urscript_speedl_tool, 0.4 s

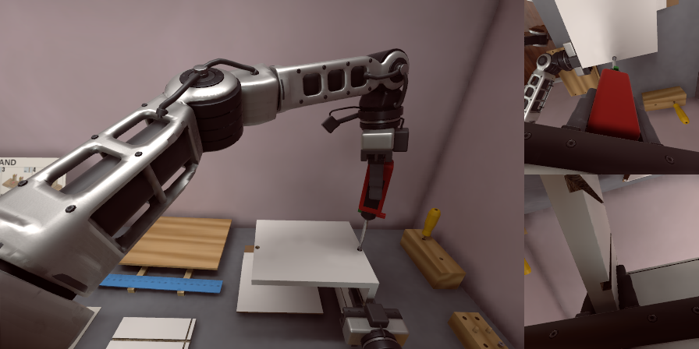R 224 469 362, 3 -2 100, -100 0 3, 15. L 226 219 384, 15 98 -9, 48 0 88, 42. Base. Head 31 27. Camera 1370, 0 45 90, 100 0 0

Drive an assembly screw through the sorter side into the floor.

speedl(in_tool([0.000, 0.000, 0.000, 0.00, 0.00, 0.00]), a=5) # right
rq_move(254) # right
speedl(in_tool([0.003, 0.002, 0.010, 0.00, 0.00, 0.00]), a=5) # left
rq_move(182) # left
set_base([0.000, 0.000, 0.000])
set_head([0.00, 0.00])
